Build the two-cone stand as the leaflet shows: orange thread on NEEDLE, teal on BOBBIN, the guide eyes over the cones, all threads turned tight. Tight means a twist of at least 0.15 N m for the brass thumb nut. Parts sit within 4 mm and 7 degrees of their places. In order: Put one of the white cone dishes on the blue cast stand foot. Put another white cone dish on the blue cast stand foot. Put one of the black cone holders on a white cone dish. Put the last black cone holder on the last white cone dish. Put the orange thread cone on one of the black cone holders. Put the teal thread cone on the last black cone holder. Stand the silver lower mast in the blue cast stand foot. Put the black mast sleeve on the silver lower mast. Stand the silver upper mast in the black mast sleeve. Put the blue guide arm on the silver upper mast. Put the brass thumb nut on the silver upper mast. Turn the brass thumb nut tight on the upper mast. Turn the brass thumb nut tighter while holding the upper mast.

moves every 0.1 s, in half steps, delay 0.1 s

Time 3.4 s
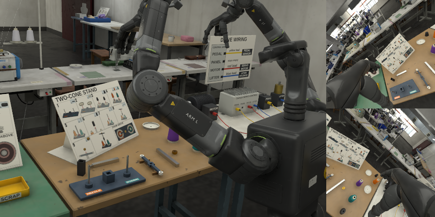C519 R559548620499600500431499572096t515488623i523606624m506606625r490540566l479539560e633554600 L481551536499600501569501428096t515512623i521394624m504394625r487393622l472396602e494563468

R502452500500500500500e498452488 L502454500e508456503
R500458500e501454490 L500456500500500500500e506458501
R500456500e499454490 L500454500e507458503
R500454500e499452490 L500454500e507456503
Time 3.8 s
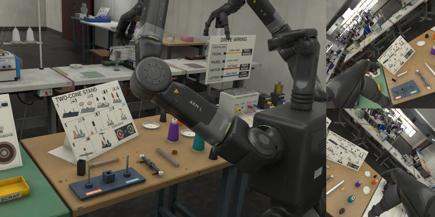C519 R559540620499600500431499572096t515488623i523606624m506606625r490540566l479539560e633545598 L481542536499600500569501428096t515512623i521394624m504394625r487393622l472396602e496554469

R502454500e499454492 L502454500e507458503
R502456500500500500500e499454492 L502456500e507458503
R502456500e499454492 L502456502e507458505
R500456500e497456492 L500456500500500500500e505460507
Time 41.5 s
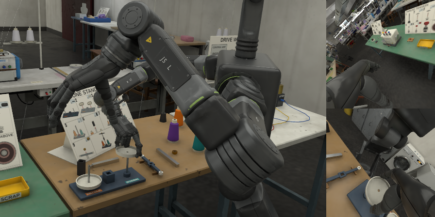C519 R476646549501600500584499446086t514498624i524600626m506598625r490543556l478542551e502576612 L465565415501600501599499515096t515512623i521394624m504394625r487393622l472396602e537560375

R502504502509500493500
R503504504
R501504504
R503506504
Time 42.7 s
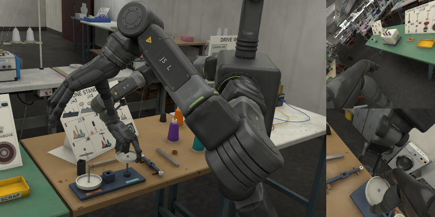C519 R477652549506600506584499446086t514498624i524600626m506598625r490543556l478542551e500579609 L465565415501600501599499515096t515512623i521394624m504394625r487393622l472396602e537560375

R500550502
R500550502500500500500
R502548502
R502538502
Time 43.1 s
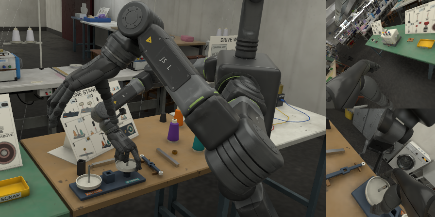C519 R477662549506600506584498446086t514498624i524600626m506598625r490543556l478542551e500584606 L465565415501600501599499515096t515512623i521394624m504394625r487393622l472396602e537560375

R502524502
hold
hold
R500500502
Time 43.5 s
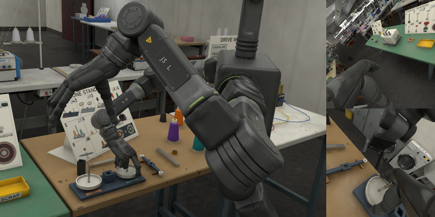C519 R477668549506600506584498446086t514498624i524600626m506597625r490543556l478542551e500587604 L465565415501600501599499515096t515512623i521394624m504394625r487393622l472396602e537560375

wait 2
Rt500507501i500498501m500498500
Rt500499500i500501500m500499500
Rm500501500
Rt500498500i500502499m500502500
Rt500498500m500503500
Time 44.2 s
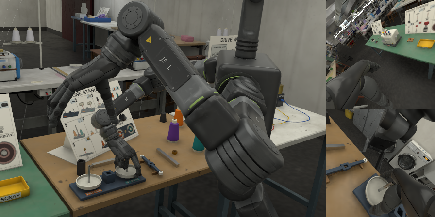C519 R477668549506600506584498446089t514496624i524601626m506599625r490543556l478542551e500587604 L465565415501600501599499515096t515512623i521394624m504394625r487393622l472396602e537560375

Rt500498500i500501500m500503500
Rt501493499i500503499m500506500r500498503l501498502
Rt501494499i500505498r500497504l500499503
Rr500498507l501498505
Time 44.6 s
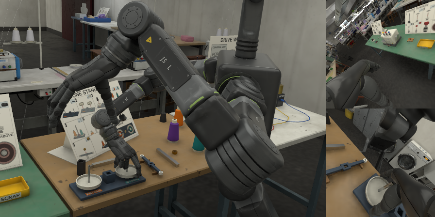C519 R477668549506600506584498446096t514490624i524602625m506604625r490542557l478541552e500587604 L465565415501600501599499515096t515512623i521394624m504394625r487393622l472396602e537560375

Rl500499504
Rr500499503
Rr500500502l500500502
Rr500500502
Rr500500502l501500502
Rr500500502
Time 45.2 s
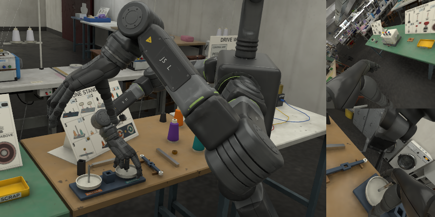C519 R477668549506600506584498446096t515488623i524606624m506606625r490540565l478540558e500587604 L465565415501600501599499515096t515512623i521394624m504394625r487393622l472396602e537560375

hold
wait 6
R502488500
R500468500
R502444502
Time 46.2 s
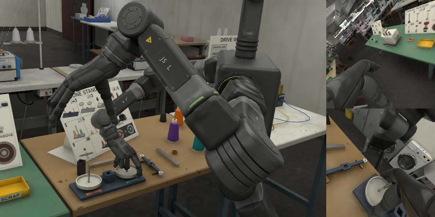C519 R477667549506600506584498446096t515488623i524606624m506606625r490540566l479540559e500587604 L465565415501600501599499515096t515512623i521394624m504394625r487393622l472396602e537560375

R511426504500504500500
R537428517500510500500e522456551
R571448532498520500500e548460580
R600474548498526500500
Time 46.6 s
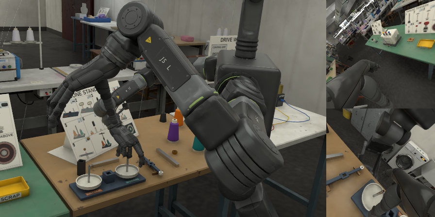C519 R480654550506600506582499443096t515488623i524606624m506606625r490540566l479540559e501580610 L465565415501600501599499515096t515512623i521394624m504394625r487393622l472396602e537560375

R613494554498532500500
R613506556498534502500
R613514554496534503500
R611520556496534503500
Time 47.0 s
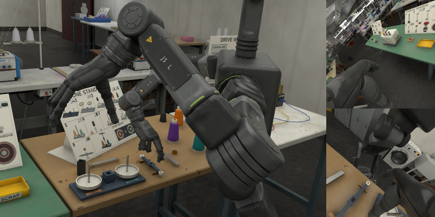C519 R500654560505600504568499427096t515488623i524606624m506606625r490540566l479540559e517576628 L465565415501600501599499515096t515512623i521394624m504394625r487393622l472396602e537560375

R607526557498536502500
R604534559498538500500
R602538560498538502500
R600540560498536502500
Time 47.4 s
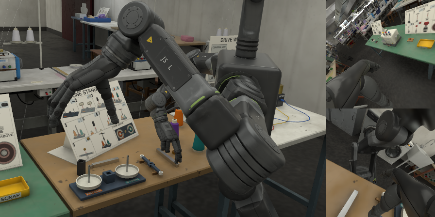C519 R521659571504600501549499413096t515488623i524606624m506606625r490540566l479540559e541575642 L465565415501600501599499515096t515512623i521394624m504394625r487393622l472396602e538560375

R598542562500536502500
R599538568500536502500
R597528570500536502500
R596508573498534502500
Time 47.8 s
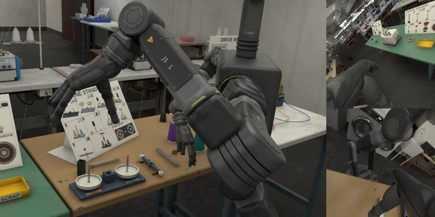C519 R539667583503600500527500404096t515488623i524606624m506606625r490540566l479540559e567571647 L465565415501600501599499515096t515512623i521394624m504394625r487393622l472396602e538560375

R594486573500534502500
R590466574500532502500e650428460
R585450570500530502500
R576448564500524502500
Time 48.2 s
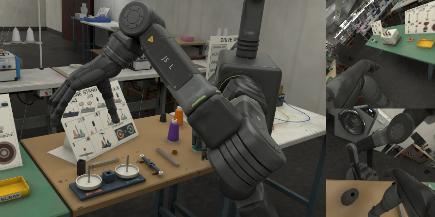C519 R557663597501600500505500400096t515488623i524606624m506606625r490540566l479540559e593559644 L466565416500600500599499515096t515512623i521394624m504394625r487393622l472396602e538560375

R565458555500516500500
R547476542502508500500
R526496528
R512508514
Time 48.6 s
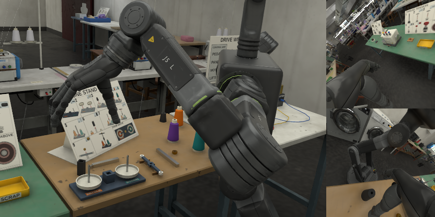C519 R569656607499600500495500400096t515488623i524606624m506606625r490540566l479540559e613549633 L466565415500600501599500515096t515512623i521394624m504394625r487393622l472396602e537560375

R505508507500500498500
R500504502
hold
hold
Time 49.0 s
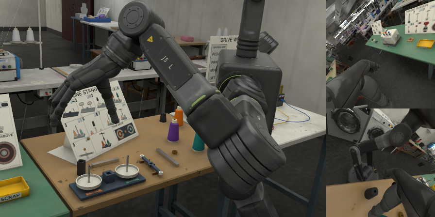C519 R570658608500600500495500400096t515488623i524606624m506606625r490540566l479540559e613549633 L465565416501600500599499515096t515512623i521394624m504394625r487393622l472396602e537560375

hold
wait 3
R496500501
hold
hold
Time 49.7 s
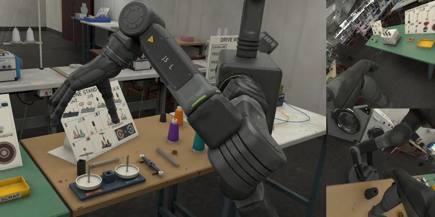C519 R570658608500600500495500400096t515488623i524606624m506606625r490540566l479540559e613549633 L466565415500600500599499515096t515512623i521394624m504394625r487393622l472396602e537560375

R496498501
hold
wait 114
R500510500t500507501i500494501m500498500
R502522500t500512501i500488501m500492500
